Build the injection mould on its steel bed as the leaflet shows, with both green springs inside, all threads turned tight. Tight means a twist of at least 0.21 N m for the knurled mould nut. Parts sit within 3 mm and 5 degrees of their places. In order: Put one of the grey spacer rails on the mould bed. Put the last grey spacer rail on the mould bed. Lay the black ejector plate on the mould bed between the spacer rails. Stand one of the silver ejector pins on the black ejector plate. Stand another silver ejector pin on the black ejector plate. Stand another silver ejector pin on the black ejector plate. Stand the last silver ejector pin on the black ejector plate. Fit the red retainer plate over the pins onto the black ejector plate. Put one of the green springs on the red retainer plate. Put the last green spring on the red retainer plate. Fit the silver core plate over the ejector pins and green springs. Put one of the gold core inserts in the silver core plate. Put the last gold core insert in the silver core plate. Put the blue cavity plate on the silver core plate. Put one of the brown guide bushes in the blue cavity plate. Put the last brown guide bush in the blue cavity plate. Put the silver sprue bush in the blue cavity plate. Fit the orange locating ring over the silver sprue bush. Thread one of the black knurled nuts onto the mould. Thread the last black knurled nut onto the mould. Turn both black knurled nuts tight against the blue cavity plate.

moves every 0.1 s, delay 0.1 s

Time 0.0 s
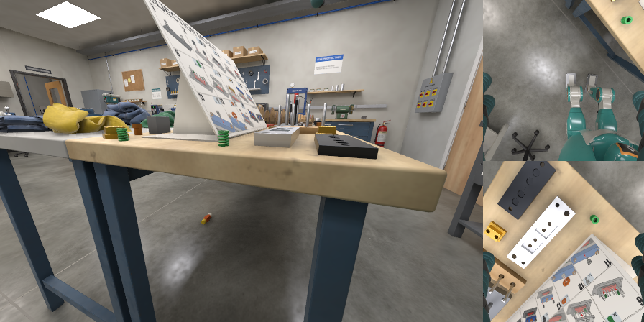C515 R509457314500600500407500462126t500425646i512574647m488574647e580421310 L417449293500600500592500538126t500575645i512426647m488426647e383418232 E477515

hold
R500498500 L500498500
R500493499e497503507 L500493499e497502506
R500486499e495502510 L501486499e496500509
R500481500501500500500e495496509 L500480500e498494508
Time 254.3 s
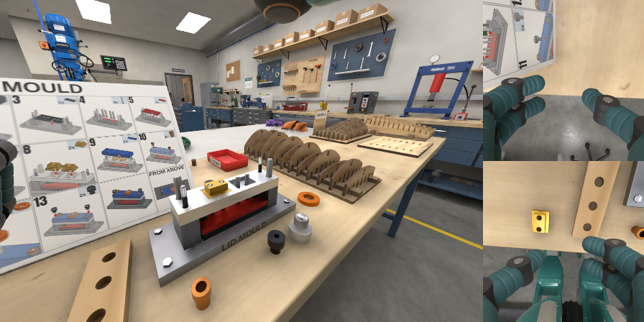C521 R451521256501600501577499564035t500473646i512525646m488526647e507467305 L394517265500600500557500418034t500526646i512475647m488475647e382467192 E465520

R484542484499508501500
R492540493
R498529498500501501500
R500516500
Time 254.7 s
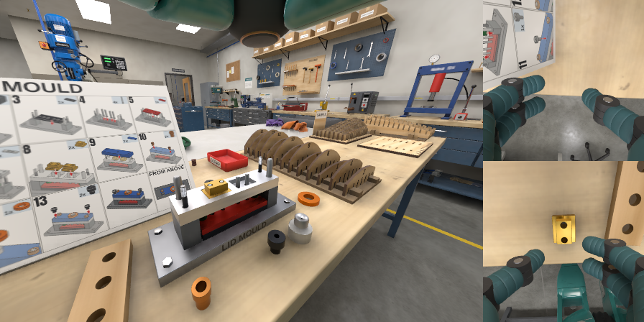C521 R447536251500600500581500558035t500473646i512525646m488526647e503475301 L394517265500600500557500418034t500526646i512475647m488475647e382467192 E465520

hold
hold
hold
R500510500
R500520500500501500500
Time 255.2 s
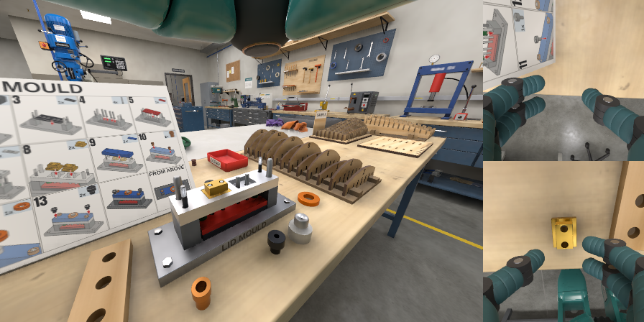C521 R447538251500600500582500558035t500473646i512525646m488526647e503477301 L394517265500600500557500418034t500526646i512475647m488475647e382466192 E465520

R500525500
R500524500500501500500
R500520500
R500515500
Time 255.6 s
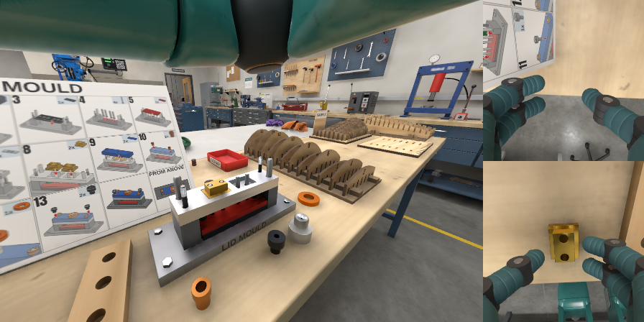C521 R447549251500600500582500557035t500473646i512525646m488526647e503483300 L394517265500600500557500418034t500526646i512475647m488475647e382467192 E465520

R500508500
hold
hold
Rt500505500i500496500m500496500
Rt500506500m500495500
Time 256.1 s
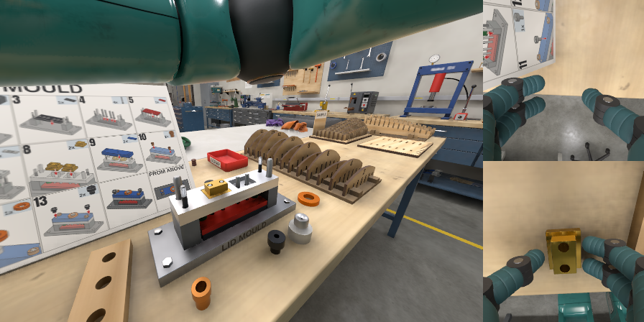C521 R447551251500600500582500557035t500473646i512525646m488526647e503484300 L394517265500600500557500418034t500526646i512475647m488475647e382466192 E465520

Ri500495500m500495500
Rt500506500i500495500m500495500
Rt500506500i500495500m500495500
Rt500506500i500495500m500495500
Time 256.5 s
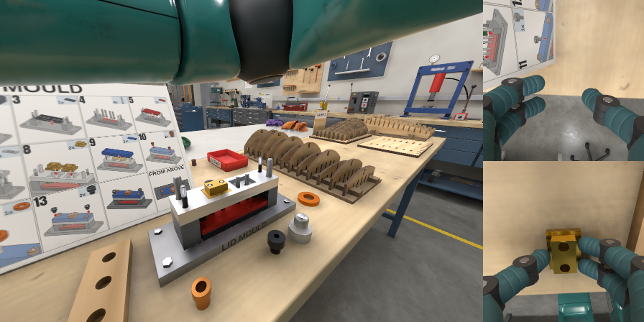C521 R447551251500600500582500557022t500481646i512520646m488520647e503484300 L394517265500600500557500418034t500526646i512475647m488475647e382467192 E465520

Rt500501500i500495500m500498500
Rt500505498i500497499m500496499
Rt500512495i500492497m500491497
Rt500519491i500487494m500486494
R500498500t500520491i500486495m500484494
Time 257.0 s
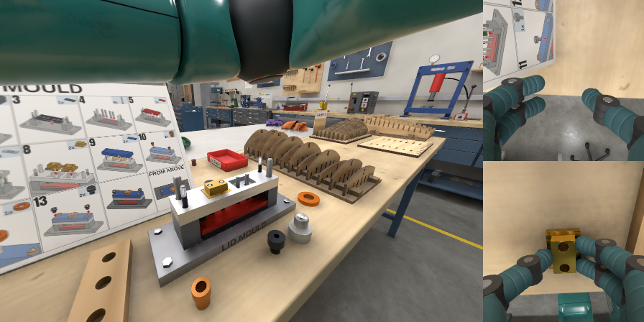C521 R447551251500600500582500557018t500483646i512518647m488518647e503484300 L394517265500600500557500418034t500526646i512475647m488475647e382467192 E465520

R500488500t500520491
R500474500i500486495
R500460500
R500451500i500485494
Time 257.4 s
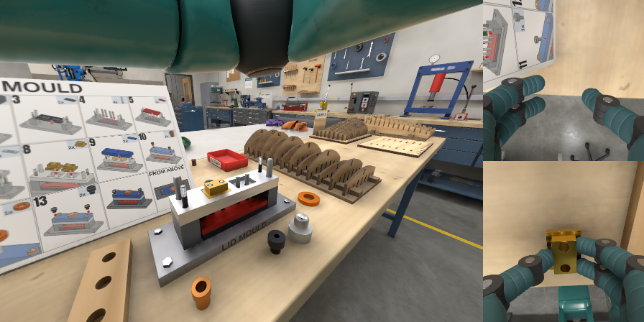C521 R447544251500600500582500557016t500484645i512518646m488518646e503478301 L394517265500600500557500418034t500526646i512475647m488475647e382466192 E465520

R503447504500503500500
R508450510500507500500
R514460518500512499500
R519472524500516499500
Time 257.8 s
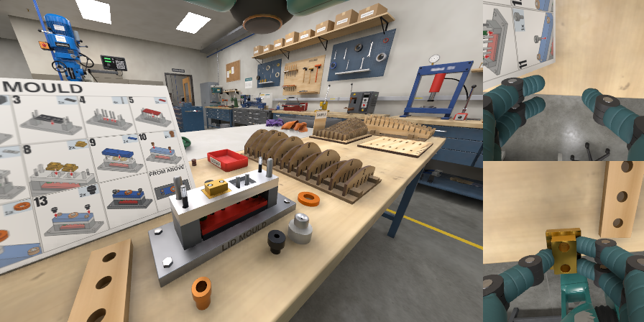C521 R449523254499600500586501551016t500484645i512517646m488518646e506467304 L394517265500600500557500418034t500526646i512475647m488475647e382467192 E465520

R522483527500518500500
R522490527500518500500
R521495527499519500500
R521498527499519499500
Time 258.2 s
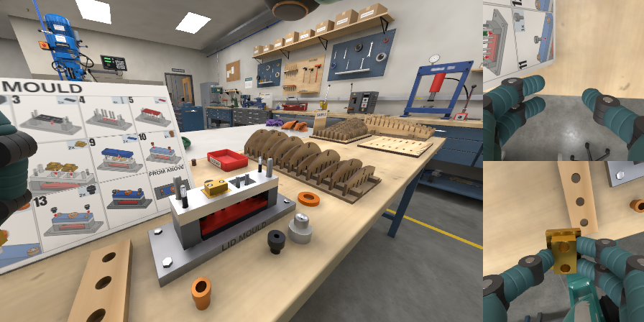C521 R458516265499600500597501526016t500484645i512517646m488518646e519464313 L394517265500600500557500418034t500526646i512475647m488475647e382467192 E465520

R521500527500518499500
R522500527500518500500
R522500527500519500500
R521499527500519499500
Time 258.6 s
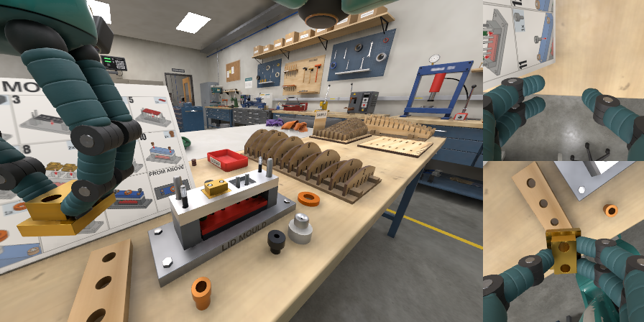C521 R468516277499600500600501498016t500484645i512517646m488518646e532464318 L394517265500600500557500418034t500526646i512475647m488475647e382467192 E465520

R521499527500518499500
R521499527500518500500
R522500527500518500500
R522500527500518499500
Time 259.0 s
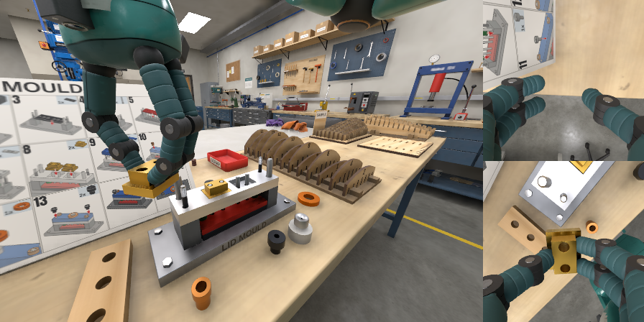C521 R477516289500600500596500471016t500484645i512517646m488518646e546464322 L394517265500600500557500418034t500526646i512475647m488475647e382467192 E465520

R521499527500518499500
R521499527500518500500
R521500527500518500500
R521500527500518500500
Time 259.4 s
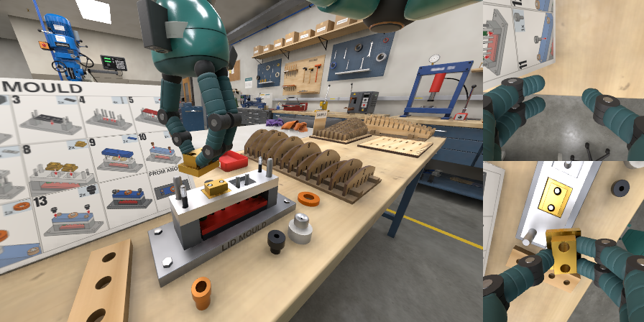C521 R486516301500600500584500446016t500484645i512517646m488518646e560463322 L394517265500600500557500418034t500526646i512475647m488475647e382467192 E465520

R521499527501519500500
R521500526501518500500
R520504525500517499500
R517508522500514500500e520498497
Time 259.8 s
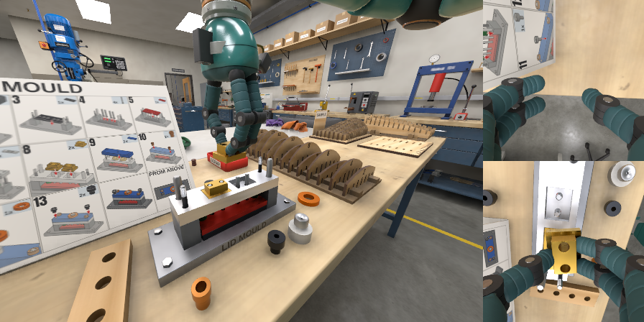C521 R496516312500600500566500425016t500484645i512517646m488518646e571463321 L394517265500600500557500418034t500526646i512475647m488475647e382467192 E465520

R510516513500509500500
R503519504
R500513500
hold
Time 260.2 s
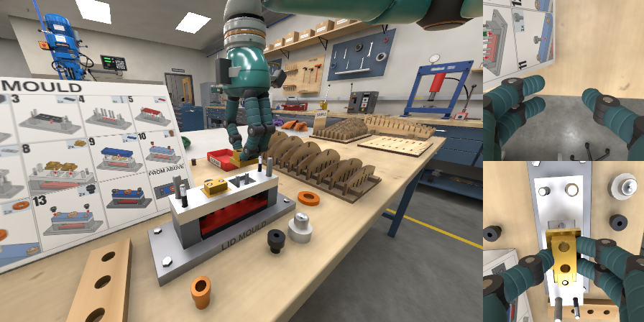C521 R499522317500600500558500418016t500484645i512517646m488518646e574464321 L394516265500600500557500418034t500526646i512475647m488475647e381466192 E465520

R500500499t500518492m500484494
hold
R499501500
R498506500
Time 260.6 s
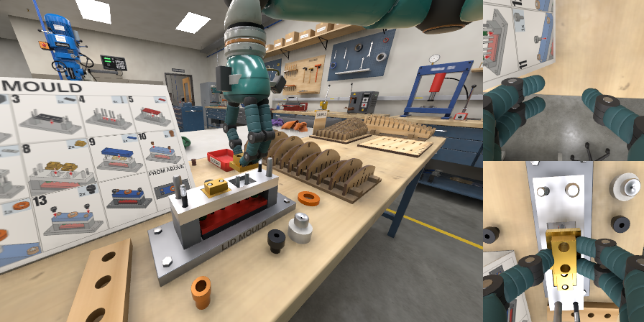C521 R499523317500600500558500418016t500484645i512517646m488518646e574464321 L394516265500600500557500418034t500526646i512475647m488475647e381466192 E465520

R498511501500500499500
R498512501
R499508500
R500504500
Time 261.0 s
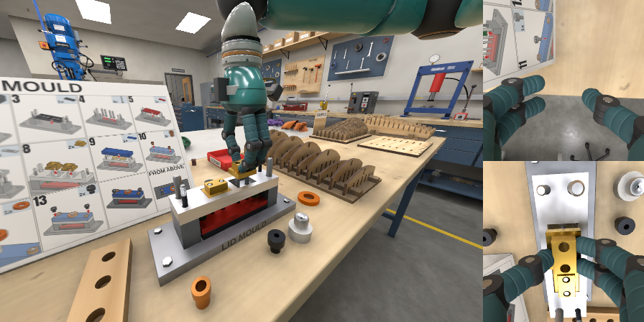C521 R498527317501600500558500418016t500484645i512517646m488518646e573467321 L394516265500600500557500418034t500526646i512475647m488475647e381466192 E465520

hold
hold
hold
R500502499504500500500
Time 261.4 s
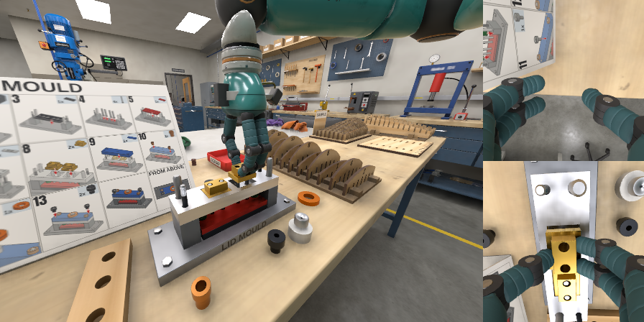C521 R498528317501600500558500418016t500484645i512517646m488518646e573467321 L394516265500600500557500418034t500526646i512475647m488475647e381466192 E465520

R500504498508500499500
R500504498507500499500
R500503499
R500502499
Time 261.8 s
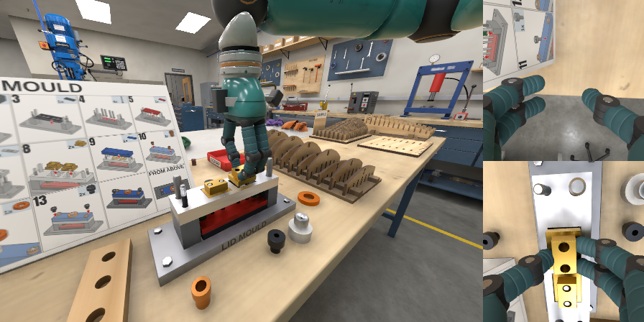C521 R499530317502600509558506419016t500484645i512517646m488518646e572467322 L394516265500600500557500418034t500526646i512475647m488475647e381466192 E465520

R500501498
R500500497
R500501498
R500502499499500500500
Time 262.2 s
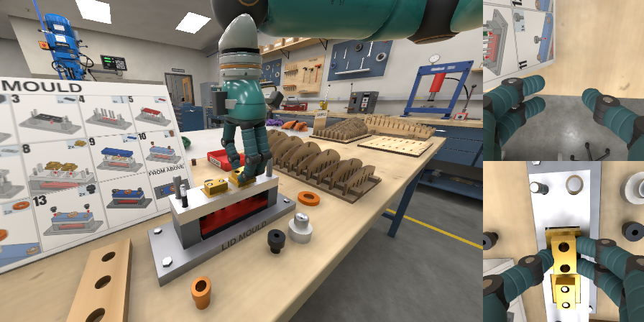C521 R498530316502600509558506419016t500484645i512517646m488517646e571467322 L394516265500600500557500418034t500526646i512475647m488475647e381466192 E465520

R500504500497500500500
R500505501495500500500
R500505502494500501500
R500504502495500501500
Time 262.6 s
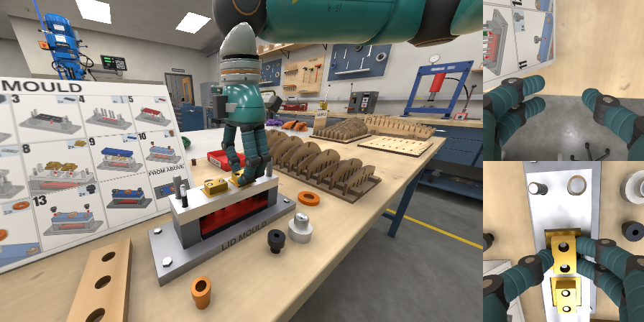C521 R498532316501600503558501418016t500484645i512517646m488517646e572469322 L394516265500600500557500418034t500526646i512475647m488475647e381466192 E465520

R500503501497500500500
hold
hold
R500502500t500514495i500488496m500488496 L498496490500495500500t500504500i500496500m500496500
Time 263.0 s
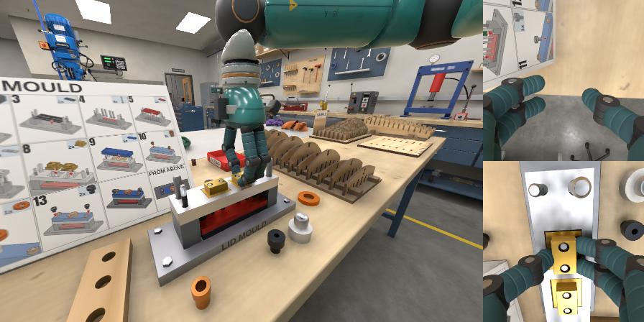C521 R498533317501600500558499418016t500484645i512517646m488517646e572469322 L394516265500600500557500418034t500526646i512475647m488475647e381466192 E465520

Rt500505499i500496499m500496499 L497491479500491500500t500512500i500488500m500488500
Rt500499500i500501500m500501500 L495486469500487500500t500517500i500483500m500482500
R500500500t500498500i500502500m500502500 L494484464500484499500
R500489500t500496500i500503500m500503500 L494482460500482499500
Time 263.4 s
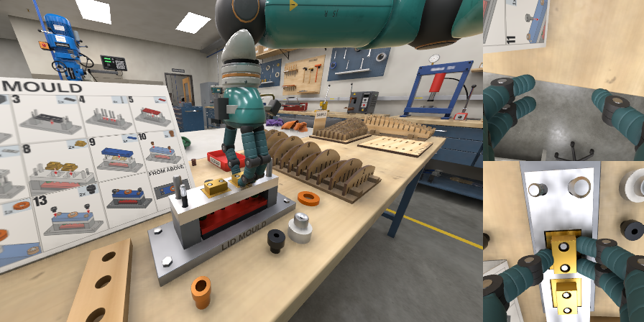C521 R498533317501600500558499418020t500482646i512519647m488519647e572469322 L392511253500600500571500430063t500541646i512461647m488461647e380463180 E465520

R500475499t500496500i500504500m500504500 L494481458500482500500
R502461495t500492500i500506500m500506500 L494481458500482500500
R503459490t500494500i500504500m500504500 L493482458499482499500t500501500
R505471483500500501500 L493482458499482499500
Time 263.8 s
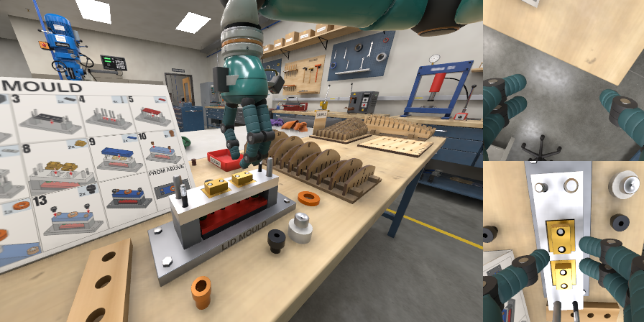C521 R499519315501600500558500418032t500475646i512524647m488524647e573463321 L389503235500600500588500452069t500543646i512458647m488457647e382456162 E465520

R506488480 L493482459500482500500
R504497487 L494482459500482500500
L494481458500482500500
L494482459499482499500
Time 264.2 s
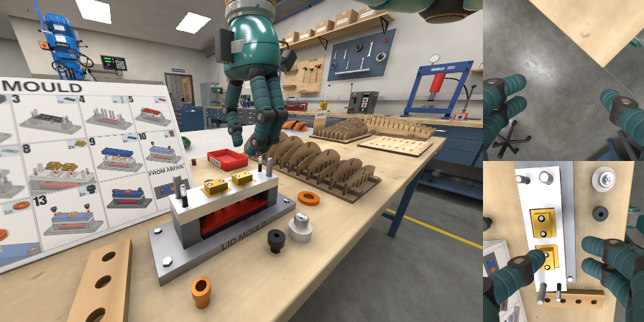C521 R501515309500600500558500418033t500474646i512525647m488525647e574461321 L386495217500600501597501477070t500544646i512458647m488457647e389448143 E465520

R500500500 L493482459499482499500
L493482459500482500500
L493481458500482500500
L494481458500482500500e528491470
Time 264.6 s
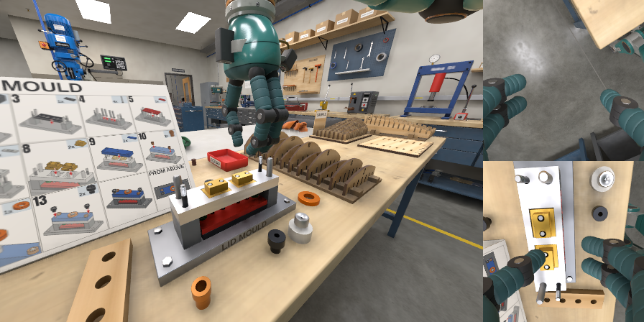C521 R501515309500600500558500418033t500474646i512525647m488525647e574461321 L383487199500600501600500504070t500544646i512458647m488457647e402441128 E465520

L494482458500482500500e528493473
L494483460499483500500
L494485462499483499500
L495487470500487499500
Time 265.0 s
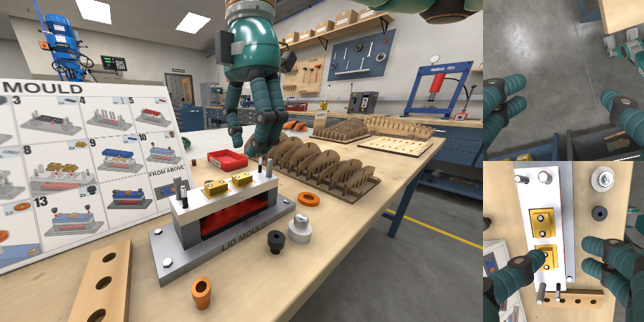C521 R501516309500600500558500418033t500474646i512525647m488525647e574461320 L380480182500600500595500530070t500544646i512458647m488457647e414439117 E465520

L496490479500491500500
L498495489499495500500
hold
hold
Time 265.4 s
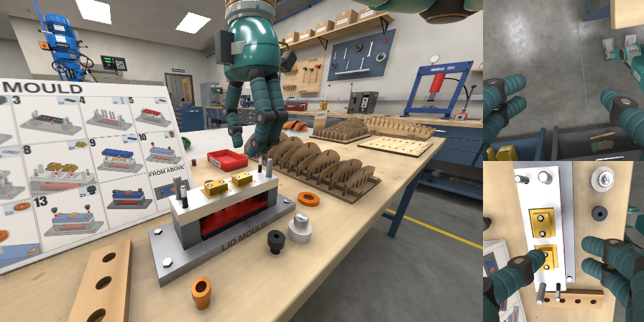C521 R501516309500600500558500418033t500474646i512525647m488525647e574461320 L380478176501600500592499539070t500544646i512458647m488457647e418438115 E465520

hold
hold
B499501498
B497503493
B495507488
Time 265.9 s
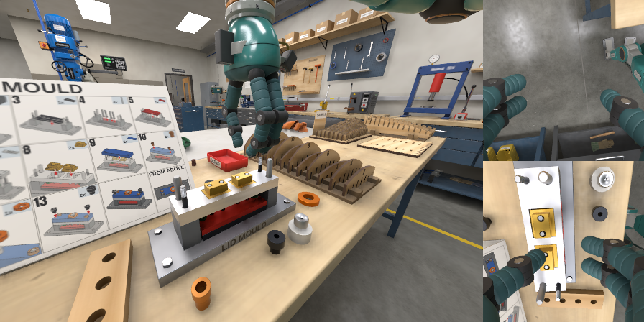C521 R501516309500600500558500418033t500474646i512525647m488525647e575461320 L380478176500600500592500539070t500544646i512458647m488457647e417438114 E465520

B493510483
B490512478
B488514473
B487517469
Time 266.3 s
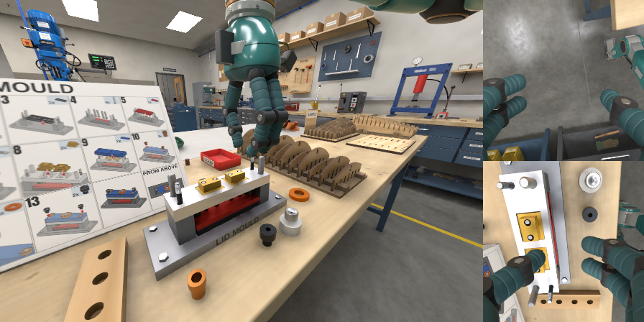C521 R501516309500600500558500418033t500474646i512525647m488525647e576461319 L379478176500600500592500539070t500544646i512458647m488457647e416438115 E465520

B485520464
B483523459
B481525455
B480527452
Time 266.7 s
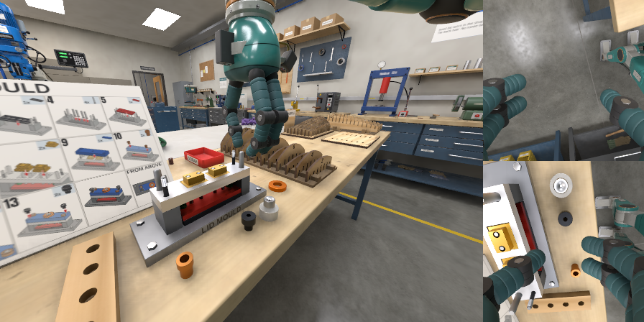C521 R501516309500600500558500418033t500474646i512525647m488525647e576461317 L380478176500600500592500539070t500544646i512458647m488457647e415438115 E465520

B479529448
B477531444
B476533441
B475535438
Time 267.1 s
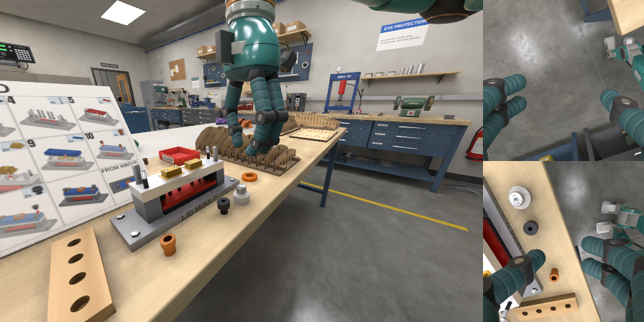C521 R501516309500600500558500418033t500474646i512525647m488525647e576461316 L380478176500600500592500539070t500544646i512458647m488457647e415438114 E465520

B474536436
B473537434
B472539431
B471540428
